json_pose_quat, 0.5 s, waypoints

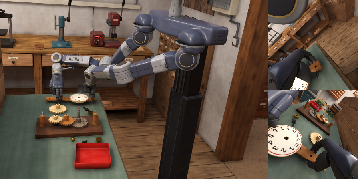R 507 -398 40, 0 0 -100, 27 96 0, 31, tips 15 23 124, 24 69 126, 6 70 125, -10 42 56, -22 42 51. L 319 -345 40, 0 0 -100, 28 96 0, 31, tips 15 -23 125, 24 -69 125, 7 -69 126, -10 -42 56, -22 -41 51. Base. Camera 870 1187 777, -44 -81 -38, -89 45 9
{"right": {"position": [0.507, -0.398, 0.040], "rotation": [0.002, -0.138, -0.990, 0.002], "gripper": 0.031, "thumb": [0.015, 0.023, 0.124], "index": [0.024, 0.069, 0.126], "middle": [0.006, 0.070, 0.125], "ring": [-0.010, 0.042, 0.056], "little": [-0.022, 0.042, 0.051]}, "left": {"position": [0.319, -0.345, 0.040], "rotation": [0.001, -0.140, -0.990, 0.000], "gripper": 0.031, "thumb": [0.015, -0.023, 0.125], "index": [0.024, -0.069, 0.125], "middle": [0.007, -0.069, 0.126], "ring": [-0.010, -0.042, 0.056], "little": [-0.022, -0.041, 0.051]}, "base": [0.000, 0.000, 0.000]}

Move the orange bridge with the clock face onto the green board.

{"right": {"position": [0.508, -0.399, 0.028], "gripper": 0.016, "thumb": [0.017, 0.034, 0.122], "index": [0.023, 0.061, 0.124], "middle": [0.006, 0.066, 0.124], "little": [-0.021, 0.042, 0.051]}, "left": {"position": [0.320, -0.345, 0.028], "rotation": [0.000, -0.139, -0.990, -0.001], "gripper": 0.016, "thumb": [0.015, -0.035, 0.123], "index": [0.024, -0.064, 0.124], "middle": [0.006, -0.062, 0.124], "ring": [-0.010, -0.043, 0.056], "little": [-0.021, -0.041, 0.051]}}
